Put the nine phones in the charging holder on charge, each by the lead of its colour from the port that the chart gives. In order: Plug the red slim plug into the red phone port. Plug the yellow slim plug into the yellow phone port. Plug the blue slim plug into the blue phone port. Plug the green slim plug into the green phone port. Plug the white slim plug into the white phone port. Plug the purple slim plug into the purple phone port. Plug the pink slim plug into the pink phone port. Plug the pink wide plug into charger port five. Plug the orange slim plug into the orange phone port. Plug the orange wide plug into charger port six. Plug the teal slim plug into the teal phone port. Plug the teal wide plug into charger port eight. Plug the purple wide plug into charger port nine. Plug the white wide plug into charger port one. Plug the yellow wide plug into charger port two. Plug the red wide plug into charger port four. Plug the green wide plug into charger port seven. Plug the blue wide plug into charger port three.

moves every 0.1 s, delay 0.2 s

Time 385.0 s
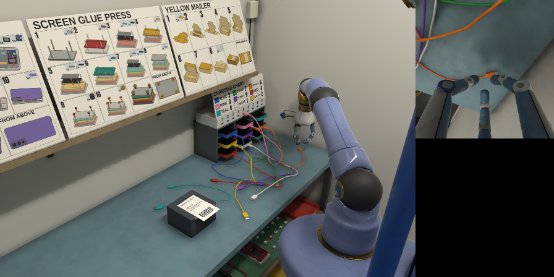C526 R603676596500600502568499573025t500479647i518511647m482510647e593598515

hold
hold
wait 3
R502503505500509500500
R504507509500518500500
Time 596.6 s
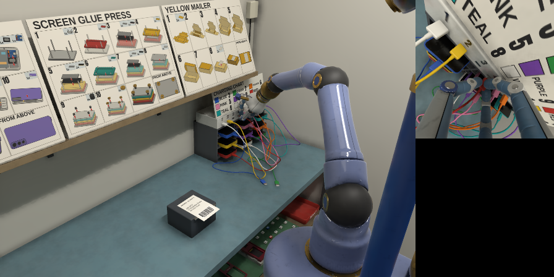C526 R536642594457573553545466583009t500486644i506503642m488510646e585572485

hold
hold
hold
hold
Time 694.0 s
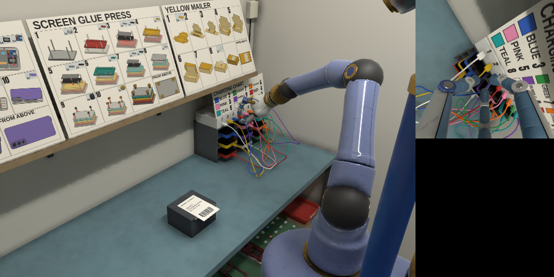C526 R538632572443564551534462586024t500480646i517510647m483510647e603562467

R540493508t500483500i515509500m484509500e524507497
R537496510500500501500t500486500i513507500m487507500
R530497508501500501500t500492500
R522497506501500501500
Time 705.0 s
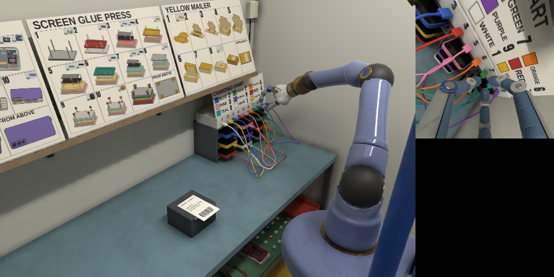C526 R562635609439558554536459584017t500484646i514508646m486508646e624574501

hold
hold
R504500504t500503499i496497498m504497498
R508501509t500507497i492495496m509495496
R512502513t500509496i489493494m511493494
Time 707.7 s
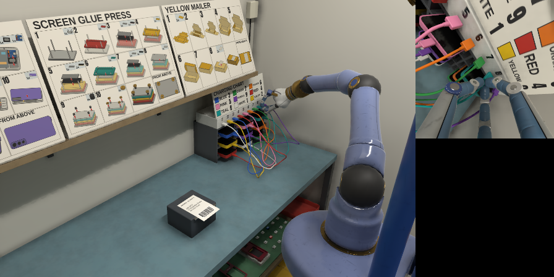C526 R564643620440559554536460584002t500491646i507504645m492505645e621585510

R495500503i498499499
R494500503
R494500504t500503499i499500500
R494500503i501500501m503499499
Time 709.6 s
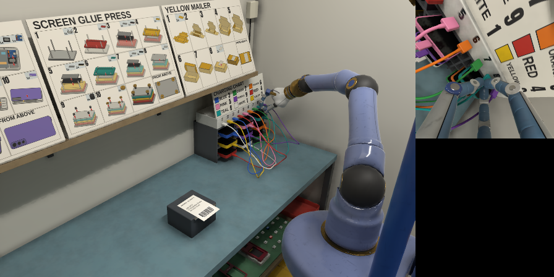C526 R563642621440559554536460584002t500490646i506503644m490504646e620586511

Rt500498500i504502501m500501500
Rt500493500i508504501m496503500
Rt500492501i509505502m494504501
Rt500493501m494504501
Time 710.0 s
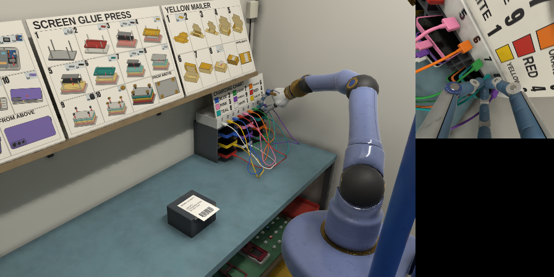C526 R563642621440559554536459584007t500488646i510505645m489505646e620586510

Ri503502501m495504501
R501500500t500499500
hold
R503500498t500501500
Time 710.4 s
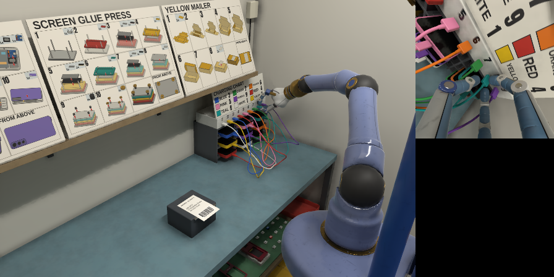C526 R563642621439559554536460584020t500481647i515509647m485509646e620586510

R505500496
R507499494
R507500493m498501500
R506500495m498500500
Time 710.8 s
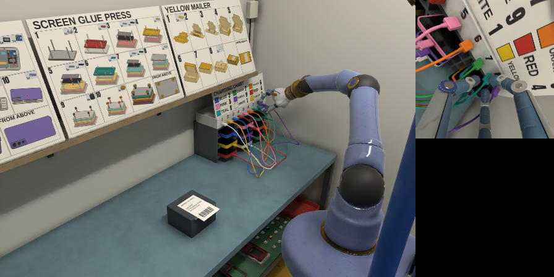C526 R564643620440559554536460584021t500482647i515509647m484510647e622584509

Rm500499500
Rm501499500
Rm502499500
hold
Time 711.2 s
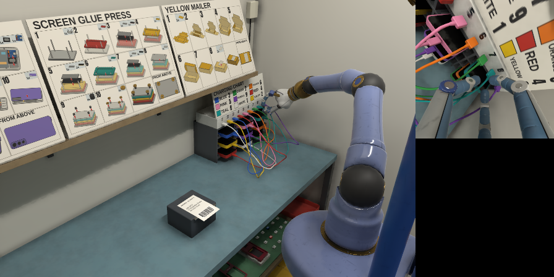C526 R566643618440559554536460584021t500482647i515509647m483509647e623584508

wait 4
R504492497
R509484492
R517478485
R521476479t500497500i502501500m498501500
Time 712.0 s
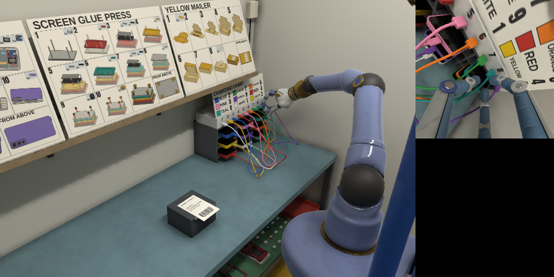C526 R567640618440559554536459584020t500482647i515509647m484509647e624581506

R519479472t500492500i507504500m493504500
R513484466499499499500t500487500i512507500m489507500
R504489461498499499500t500484500i515509500m486508500
R497493459498499499500t500483500i516509500m484509500
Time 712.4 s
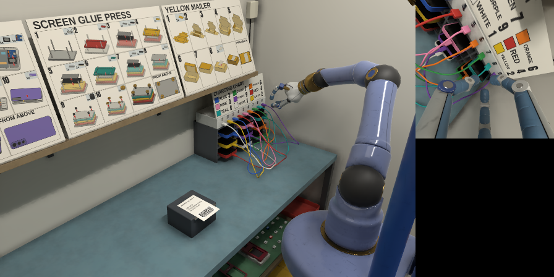C526 R576631607440559554536459584030t500477647i519511647m480511647e630571494

R495496463t500486500i513508500m486508500
R495497469498500499500m491505500
R496498477
R497498483499499499500i502501500
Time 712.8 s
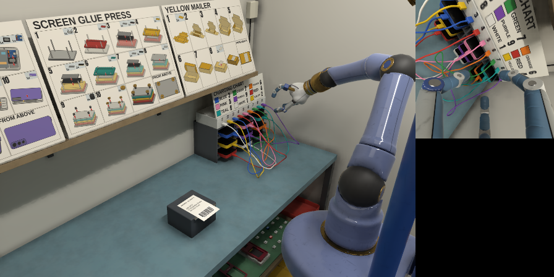C526 R575628591441560553536460584069t500457647i536521647m463521647e631561481

R499499491
hold
hold
hold
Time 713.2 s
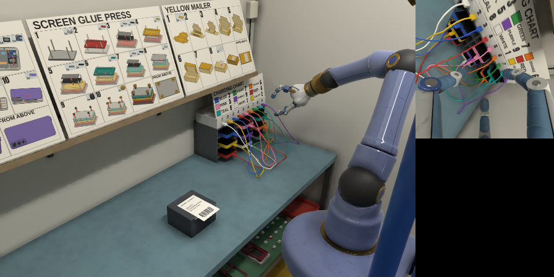C526 R574627584441561553535460585074t500455647i539523647m461523647e630559478

hold
hold
hold
hold
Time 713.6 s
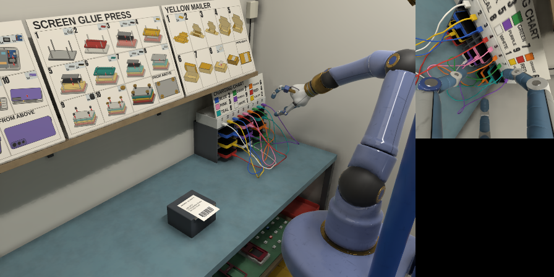C526 R574627585441561552535461585074t500455647i539523647m461523647e630559478

hold
hold
hold
hold
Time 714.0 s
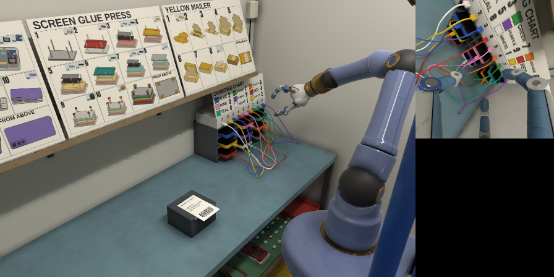C526 R574627585441561552535461585074t500455647i539523647m461523647e630559478

done
